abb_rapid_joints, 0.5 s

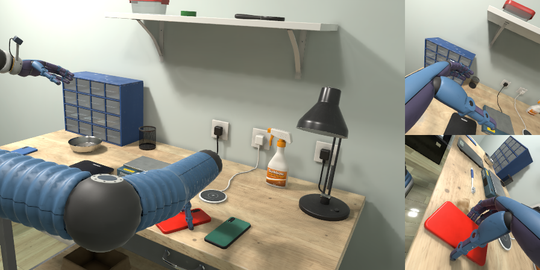R joints 93 86 -103 101 122 -56 -62, 587 -583 14, 1 3 -100, 45 89 3, 81, tips 15 -21 141, 23 75 142, 6 75 142, -11 75 138. L joints 85 37 -66 134 -148 87 -35, 619 -34 370, 50 -76 -42, -84 -55 0, 116, tips 15 27 139, 23 -111 142, 6 -111 142, -11 -111 137. Torso joints 390. Camera -272 -1146 611, 82 48 -30, 52 -85 5
T_ROB_R: MoveAbsJ [93.0,86.2,-103.1,100.7,122.1,-55.9,-62.2], vmax, fine, tool0;
T_ROB_R: g_MoveTo 80.9;
T_ROB_R: Set_thumb [14.8,-20.9,140.9];
T_ROB_R: Set_index [23.4,75.2,142.2];
T_ROB_R: Set_middle [6.4,74.8,142.2];
T_ROB_R: Set_ring [-10.9,75.0,137.6];
T_ROB_L: MoveAbsJ [85.1,37.4,-66.4,134.4,-148.4,87.2,-35.2], vmax, fine, tool0;
T_ROB_L: g_MoveTo 116.2;
T_ROB_L: Set_thumb [15.1,26.8,138.8];
T_ROB_L: Set_index [23.0,-110.9,142.2];
T_ROB_L: Set_middle [6.0,-110.8,142.1];
T_ROB_L: Set_ring [-10.5,-111.5,137.5];
Set_torso [389.8];

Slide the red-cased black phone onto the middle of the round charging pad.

T_ROB_R: MoveAbsJ [92.9,86.2,-103.2,100.6,122.5,-55.6,-62.6], vmax, fine, tool0;
T_ROB_R: g_MoveTo 61.8;
T_ROB_R: Set_thumb [14.8,10.3,147.7];
T_ROB_R: Set_index [22.2,64.3,140.1];
T_ROB_R: Set_middle [6.0,68.4,140.7];
T_ROB_R: Set_ring [-10.9,69.9,137.2];
